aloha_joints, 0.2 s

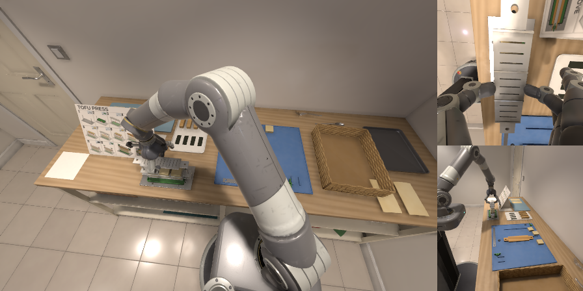R joints -45 41 21 93 -34 57 54, 361 513 164, 1 1 -100, 100 7 1, 47, tips 0 -37 160, 30 98 175, 0 34 162, -30 95 176. Torso joints 875. Base. Head 10 55. Camera 11 169 873, 57 10 -82, 17 -99 0
[-0.782, 0.712, 0.361, 1.630, -0.588, 0.989, 0.941, 0.31, 0.000, -0.037, 0.160, 0.030, 0.098, 0.175, 0.000, 0.034, 0.162, -0.030, 0.095, 0.176, 0.875, 0.000, 0.000, 0.000, 0.173, 0.958]

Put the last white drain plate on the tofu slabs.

[-0.785, 0.723, 0.357, 1.630, -0.589, 0.976, 0.947, 0.21, 0.000, -0.031, 0.158, 0.030, 0.099, 0.175, 0.000, 0.025, 0.159, -0.030, 0.096, 0.176, 0.875, 0.000, 0.000, 0.000, 0.173, 0.958]
